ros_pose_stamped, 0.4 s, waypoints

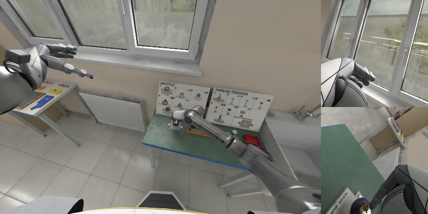R 660 -94 854, 34 -2 -94, 15 99 3, 3, tips 16 35 134, 18 62 136, 7 47 80, -11 43 71. L 495 306 1394, 77 -44 -47, -63 -66 -41, 104, tips 9 10 133, 25 -112 135, 6 -113 135, -11 -113 131. Base. Camera 135 6 1556, 69 4 -72, 5 -100 0
right_pose: {position: {x: 0.6597, y: -0.0941, z: 0.8540}, orientation: {x: 0.079, y: 0.982, z: 0.002, w: 0.171}}
right_gripper: {position: 0.0030}
right_thumb: {thumb_x: 0.0160, thumb_y: 0.0350, thumb_z: 0.1343}
right_index: {index_x: 0.0176, index_y: 0.0617, index_z: 0.1357}
right_middle: {middle_x: 0.0069, middle_y: 0.0467, middle_z: 0.0801}
right_ring: {ring_x: -0.0105, ring_y: 0.0434, ring_z: 0.0714}
left_pose: {position: {x: 0.4953, y: 0.3062, z: 1.3944}, orientation: {x: 0.752, y: -0.412, z: 0.514, w: 0.010}}
left_gripper: {position: 0.1037}
left_thumb: {thumb_x: 0.0088, thumb_y: 0.0099, thumb_z: 0.1331}
left_index: {index_x: 0.0249, index_y: -0.1125, index_z: 0.1348}
left_middle: {middle_x: 0.0065, middle_y: -0.1125, middle_z: 0.1353}
left_ring: {ring_x: -0.0114, ring_y: -0.1132, ring_z: 0.1313}
base: {forward: 0.0000, left: 0.0000, turn_left: 0.000}

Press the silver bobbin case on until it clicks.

right_pose: {position: {x: 0.6592, y: -0.0935, z: 0.8503}, orientation: {x: 0.104, y: 0.980, z: -0.003, w: 0.170}}
right_gripper: {position: 0.0000}
right_thumb: {thumb_x: 0.0174, thumb_y: 0.0414, thumb_z: 0.1343}
right_index: {index_x: 0.0185, index_y: 0.0544, index_z: 0.1358}
right_middle: {middle_x: 0.0068, middle_y: 0.0467, middle_z: 0.0802}
right_ring: {ring_x: -0.0106, ring_y: 0.0438, ring_z: 0.0710}
left_pose: {position: {x: 0.4953, y: 0.3065, z: 1.3943}, orientation: {x: 0.752, y: -0.412, z: 0.514, w: 0.009}}
